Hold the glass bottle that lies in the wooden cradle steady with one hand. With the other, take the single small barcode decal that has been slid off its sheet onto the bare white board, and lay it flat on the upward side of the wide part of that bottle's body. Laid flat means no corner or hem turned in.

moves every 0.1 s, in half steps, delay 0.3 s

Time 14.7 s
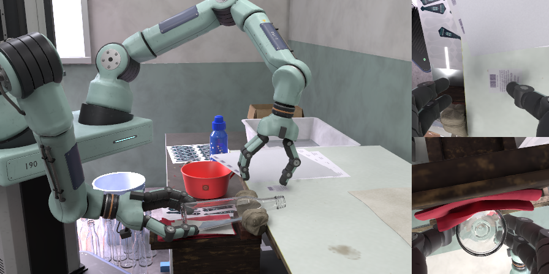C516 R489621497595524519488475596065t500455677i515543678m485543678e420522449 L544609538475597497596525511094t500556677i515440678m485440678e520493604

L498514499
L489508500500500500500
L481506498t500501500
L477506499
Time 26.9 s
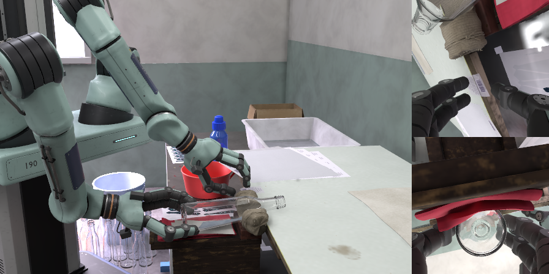C516 R489621497595524519488474596065t500455677i515543678m485543678e420522449 L522615535575565512434573519034t500529676i515472678m485472678e424495521

L502512501497496471500
L502506501502500481500
L500504500501500492500
hold
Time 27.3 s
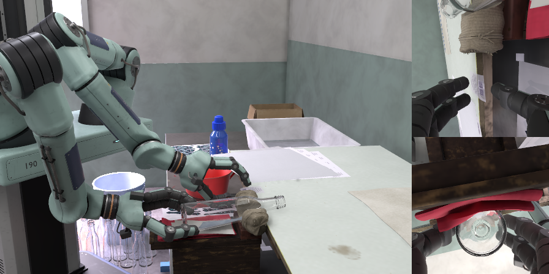C516 R489621497595524519487474596065t500455677i515543678m485543678e420522449 L523618536589542515458591494034t500529676i515472678m485472678e410516516

hold
L502500501
L508502501
L514504502t500497499i500502499m500502499
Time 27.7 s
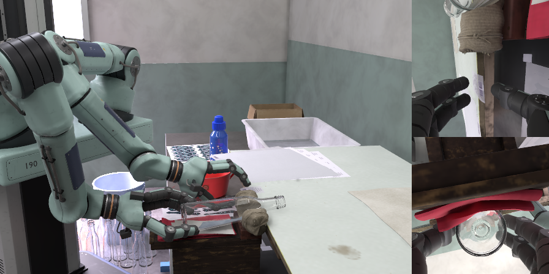C516 R489621497595524519487474596065t500455677i515543678m485543678e420522449 L524619536593534515466594494034t500529676i515472678m485472678e406524515

L516502503t500499500i500501500m500501500
L516500503t500496500i500504500m500504500
L512498503t500496501
L506500501t500496500i500504500m500504500
